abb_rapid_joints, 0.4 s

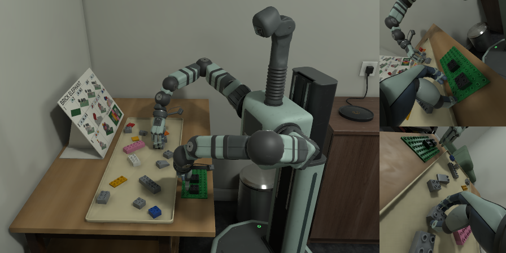R joints 143 75 36 117 45 -21 -103, 422 -282 804, 0 0 -100, 51 86 0, 29, tips 13 17 105, 20 58 106, 6 59 106, -8 34 55. L joints 127 35 52 113 25 -33 -97, 403 56 836, -2 0 -100, 17 99 0, 43, tips 13 -11 105, 20 -67 105, 5 -66 106, -8 -34 53. Torso joints 572. Base. Camera 674 980 1586, -26 -84 -48, -96 29 0
T_ROB_R: MoveAbsJ [142.6,75.0,35.5,116.8,45.4,-21.3,-103.0], vmax, fine, tool0;
T_ROB_R: g_MoveTo 29.1;
T_ROB_R: Set_thumb [12.9,17.1,104.5];
T_ROB_R: Set_index [20.1,58.4,105.9];
T_ROB_R: Set_middle [5.5,59.1,105.6];
T_ROB_R: Set_ring [-8.1,33.8,55.2];
T_ROB_L: MoveAbsJ [126.8,34.6,51.9,113.4,24.7,-33.4,-97.1], vmax, fine, tool0;
T_ROB_L: g_MoveTo 42.9;
T_ROB_L: Set_thumb [13.0,-10.9,104.8];
T_ROB_L: Set_index [20.1,-66.5,105.5];
T_ROB_L: Set_middle [4.9,-66.3,105.7];
T_ROB_L: Set_ring [-8.3,-34.0,53.4];
Set_torso [572.3];
Set_base [0.0,0.0,0.0];

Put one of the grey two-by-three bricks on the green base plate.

T_ROB_R: MoveAbsJ [143.0,74.1,36.4,117.6,45.4,-20.4,-99.5], vmax, fine, tool0;
T_ROB_R: g_MoveTo 11.8;
T_ROB_R: Set_thumb [14.3,37.2,98.9];
T_ROB_R: Set_index [19.1,48.8,102.8];
T_ROB_R: Set_middle [4.6,50.7,102.4];
T_ROB_R: Set_ring [-8.1,33.8,53.2];
T_ROB_L: MoveAbsJ [123.1,31.3,51.6,99.8,25.5,-23.5,-80.2], vmax, fine, tool0;
T_ROB_L: g_MoveTo 41.7;
T_ROB_L: Set_thumb [13.0,-11.7,104.7];
T_ROB_L: Set_index [20.1,-67.0,105.5];
T_ROB_L: Set_middle [4.9,-67.1,105.8];
T_ROB_L: Set_ring [-8.3,-33.8,54.8];
Set_base [0.1,0.0,0.0];
